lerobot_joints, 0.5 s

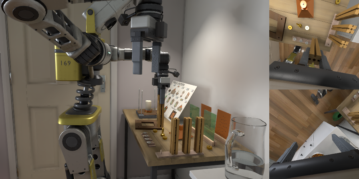R joints 42 113 -24 116 -66 100 -138, 268 -442 1182, 0 0 -100, 44 90 0, 110. L joints 92 14 -96 103 -90 84 98, 371 -10 1010, 0 0 -100, 17 -99 0, 28. Torso joints 487. Base. Camera 232 -939 1199, 1 99 -14, 100 0 2
{"right_j1.pos": 42.1, "right_j2.pos": 113.0, "right_j3.pos": -24.2, "right_j4.pos": 116.0, "right_j5.pos": -65.6, "right_j6.pos": 99.8, "right_j7.pos": -138.4, "right_grip.pos": 100, "left_j1.pos": 91.8, "left_j2.pos": 14.5, "left_j3.pos": -95.9, "left_j4.pos": 103.1, "left_j5.pos": -89.6, "left_j6.pos": 84.0, "left_j7.pos": 98.2, "left_grip.pos": 25, "t1.pos": 487.2, "forward.pos": 0.0, "left.pos": 0.0, "turn_left.pos": 0.0}

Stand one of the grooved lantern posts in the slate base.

{"right_j1.pos": 41.8, "right_j2.pos": 113.0, "right_j3.pos": -23.4, "right_j4.pos": 115.8, "right_j5.pos": -65.4, "right_j6.pos": 100.3, "right_j7.pos": -138.3, "right_grip.pos": 100, "left_j1.pos": 97.2, "left_j2.pos": 37.0, "left_j3.pos": -94.6, "left_j4.pos": 115.0, "left_j5.pos": -84.7, "left_j6.pos": 87.4, "left_j7.pos": 87.1, "left_grip.pos": 14, "t1.pos": 484.2, "forward.pos": 0.0, "left.pos": 0.0, "turn_left.pos": 0.0}
